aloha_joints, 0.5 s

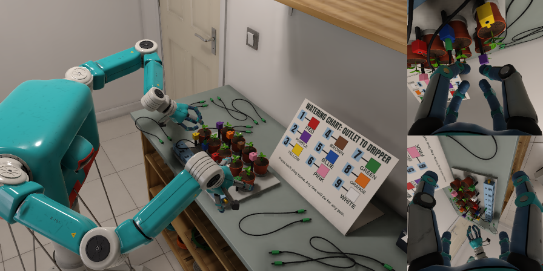R joints 69 38 -27 75 83 -86 -127, 604 -139 249, 25 60 -76, -96 24 -12, 126, tips 0 -73 123, 72 0 123, 0 72 123, -72 0 123. L joints 76 70 -77 134 37 -94 46, 483 300 163, 72 30 -63, -62 68 -39, 26, tips 0 17 123, 19 0 124, 0 -22 124, -18 0 123. Torso joints 420. Base. Camera 603 -938 1003, -6 81 -59, 100 8 0
[1.327, 1.218, -1.342, 2.346, 0.644, -1.638, 0.804, 0.21, 0.000, 0.017, 0.123, 0.019, 0.000, 0.124, 0.000, -0.022, 0.124, -0.018, 0.000, 0.123, 1.209, 0.656, -0.463, 1.314, 1.445, -1.499, -2.222, 1.00, 0.000, -0.073, 0.123, 0.072, 0.000, 0.123, 0.000, 0.072, 0.123, -0.072, 0.000, 0.123, 0.420, 0.000, 0.000, 0.000]

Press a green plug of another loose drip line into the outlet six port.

[1.404, 1.598, -1.446, 2.353, 0.752, -1.300, -0.168, 0.41, 0.000, 0.032, 0.123, 0.033, 0.000, 0.123, 0.000, -0.032, 0.123, -0.032, 0.000, 0.123, 1.209, 0.655, -0.463, 1.313, 1.444, -1.499, -2.222, 1.00, 0.000, -0.073, 0.123, 0.072, 0.000, 0.123, 0.000, 0.072, 0.123, -0.072, 0.000, 0.123, 0.420, 0.000, 0.000, 0.000]
